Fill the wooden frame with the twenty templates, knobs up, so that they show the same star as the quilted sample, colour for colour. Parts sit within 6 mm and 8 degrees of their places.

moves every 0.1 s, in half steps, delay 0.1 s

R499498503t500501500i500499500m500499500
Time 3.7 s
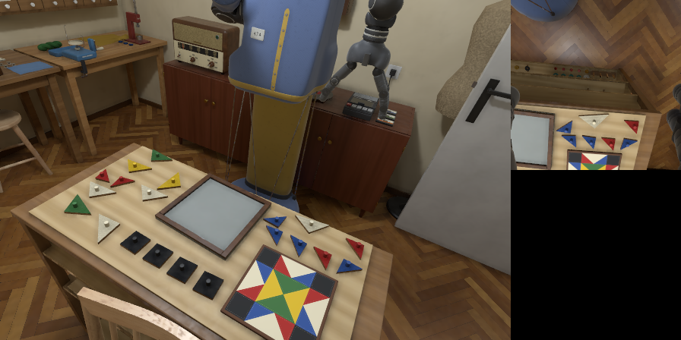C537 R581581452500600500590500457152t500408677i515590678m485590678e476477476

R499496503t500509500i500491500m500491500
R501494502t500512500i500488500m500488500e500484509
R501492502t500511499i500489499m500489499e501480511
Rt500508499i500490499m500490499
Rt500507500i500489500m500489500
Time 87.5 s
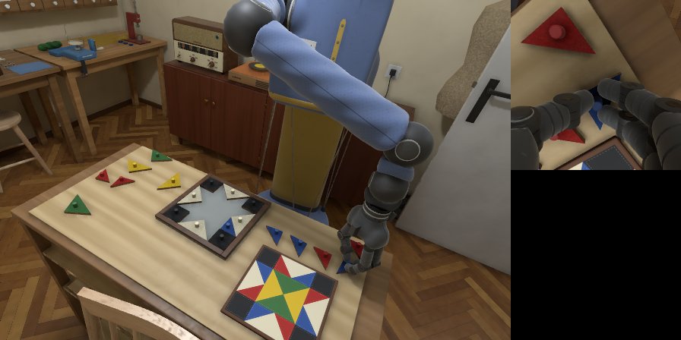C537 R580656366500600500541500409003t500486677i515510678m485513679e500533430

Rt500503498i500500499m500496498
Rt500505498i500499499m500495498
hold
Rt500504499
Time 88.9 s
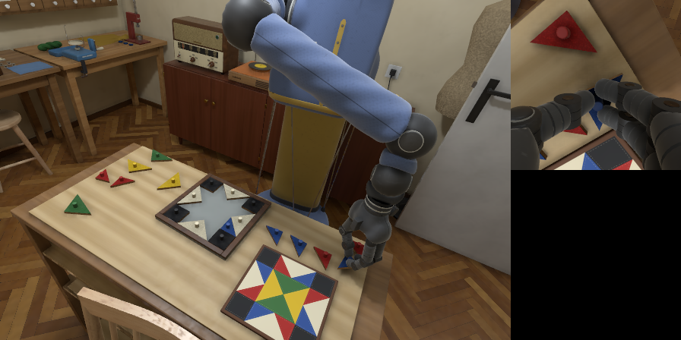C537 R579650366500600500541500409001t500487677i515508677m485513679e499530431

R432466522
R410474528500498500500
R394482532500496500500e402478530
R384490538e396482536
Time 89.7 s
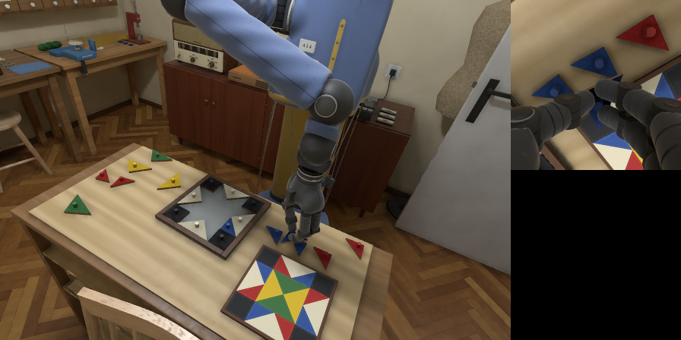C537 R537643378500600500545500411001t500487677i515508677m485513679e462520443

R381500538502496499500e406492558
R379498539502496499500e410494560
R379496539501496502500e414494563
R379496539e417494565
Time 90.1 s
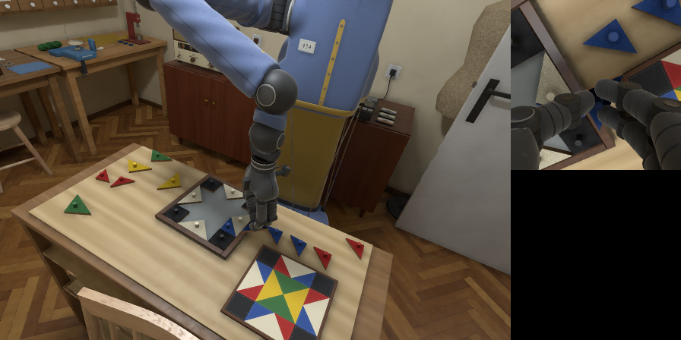C537 R511643386501600500548499412001t500487677i515508677m485513679e440518456

R380498540501496502500e421496568
R381498538e429498566
R387500536501496502500e435502564
R402504530e447504556
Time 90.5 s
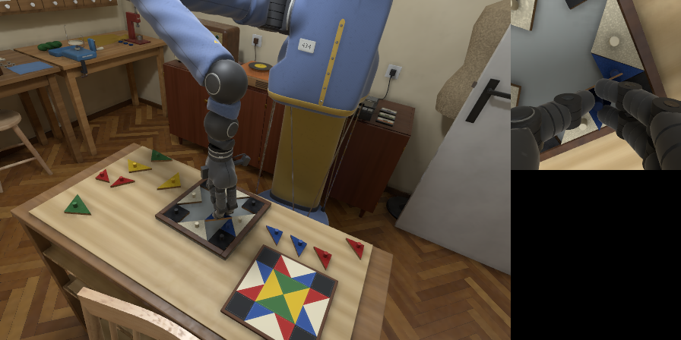C537 R485643394500600500550499413001t500487677i515508677m485513679e423516470

R418510526500498500500e456508548
R444516518
R466522513501498502500
R487524505
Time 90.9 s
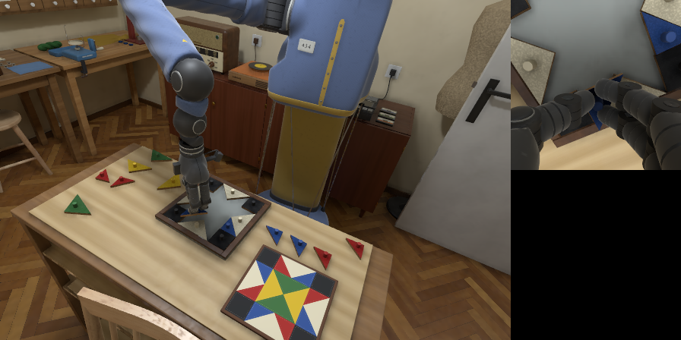C537 R469646398501600500551499414001t500487677i515508677m485513679e413517481

R498522501
R503512501
R504502502
hold
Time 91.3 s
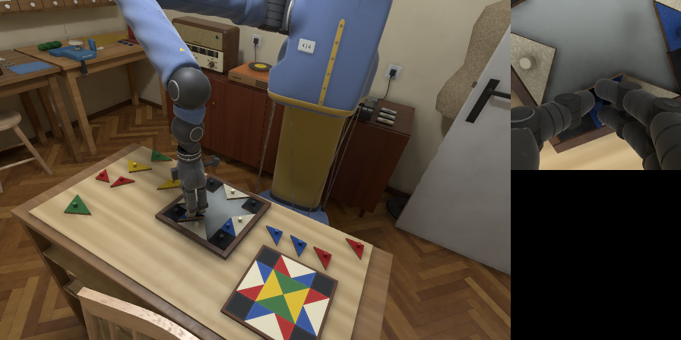C537 R468650399500600500552500414001t500487677i515508677m485513679e412520481

hold
R503498501
hold
R504498500
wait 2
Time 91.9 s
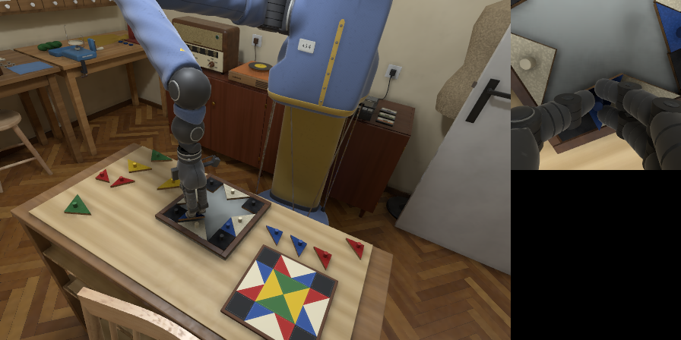C537 R468651399500600500552500414001t500487677i515508677m485513679e412520481

hold
R503498501500502500500
R501500502500504500500
R501506502
R501510502
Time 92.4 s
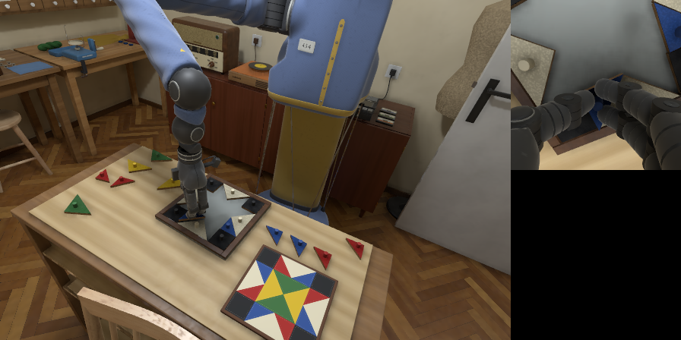C537 R468651399500600500550500414001t500487677i515508677m485513679e412520481

R502508499
R499504498
R499502498
R497502499
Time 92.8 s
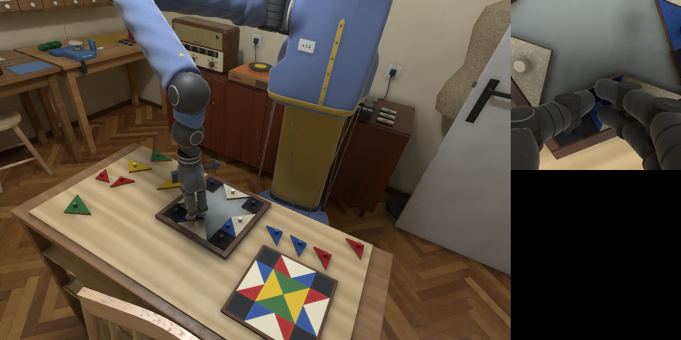C537 R468653398500600500550500413001t500487677i515508677m485513679e412522480

R499502498
hold
R503500501
hold
hold
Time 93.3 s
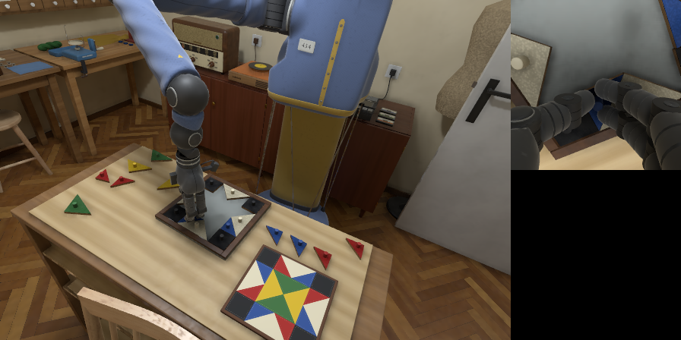C537 R467654398500600500550500413001t500487677i515508677m485513679e412522480

R501498502t500502499m500498499
Rt500499500m500499500
R503498501t500498500i500502500m500501500
R503496501t500497500i500503500m500503500
Rt500496500i500505500m500504500
R503492501t500494500i500508501m500507500
R503482501m500504500e503490498
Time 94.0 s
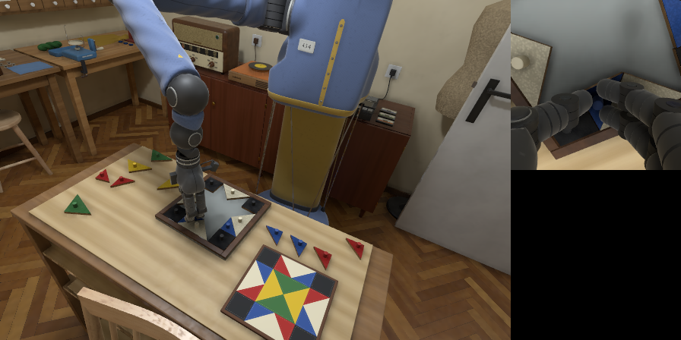C537 R467654398500600500550500413006t500484677i515511677m485515679e412522480

R501470502i500505501
R494460506i500503500m500500499
R485460513500498500500
R465466524500496500500m500499500
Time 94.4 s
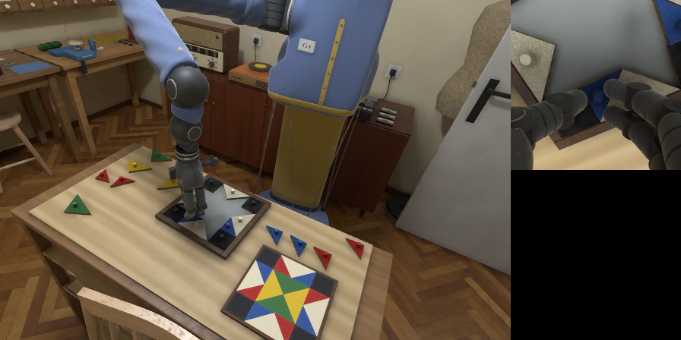C537 R466649398500600500550500413016t500479677i515518678m485519678e412518482

R445476536500494500500t500501500e469484547
R422488549500492500500
R408494557500490500500
R398496563501488502500e451502580
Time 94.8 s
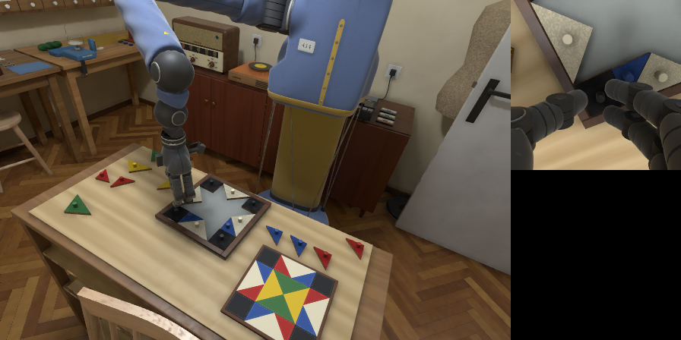C537 R455644405500600499554499416016t500480677i515519678m485519678e405515492

R394498565501488502500e455500583
R395498566501488502500e458502584
R395498566500488500500e460504587
R397504565500488500500e466506582
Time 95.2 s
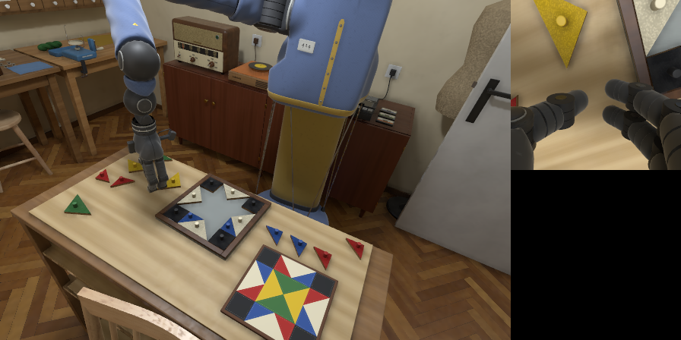C537 R432644418500600499561500421015t500480677i515519678m485518678e394515511

R399510562501488502500
R412514552501490502500
R429518545501492502500
R452516532501494502500e485530534
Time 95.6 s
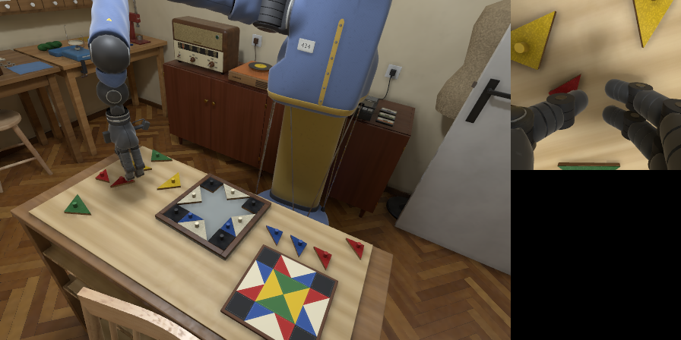C537 R411646431500600499568499426015t500480677i515519678m485518678e387516528

R472510520e488534523
R489504509e493526511
hold
hold
